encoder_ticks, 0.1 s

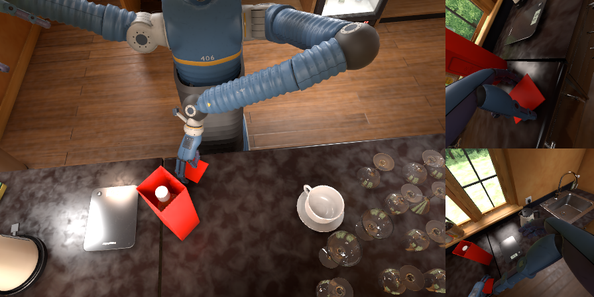R joints 23 113 36 114 -69 82 -72, 490 -407 530, 42 61 -67, 63 -73 -26, 116, tips 15 -27 139, 23 111 142, 6 111 142, -11 111 137. L joints 128 20 -114 125 66 -61 83, 566 -87 20, 4 12 -99, -87 50 3, 84, tips 15 -13 148, 27 -109 141, 7 -114 147, -9 -24 71. Torso joints 233. Camera 1055 21 956, -50 0 -87, 8 100 -4
2312,3332,2456,3350,1260,2986,1224,116,15,-27,139,23,111,142,6,111,142,-11,111,137,3506,2273,748,3474,2795,1359,2993,84,15,-13,148,27,-109,141,7,-114,147,-9,-24,71,233

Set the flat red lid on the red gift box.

2312,3332,2456,3350,1260,2986,1224,116,15,-27,139,23,111,142,6,111,142,-11,111,137,3506,2272,747,3473,2799,1359,2990,68,15,-16,148,26,-104,142,7,-109,148,-9,-24,71,233
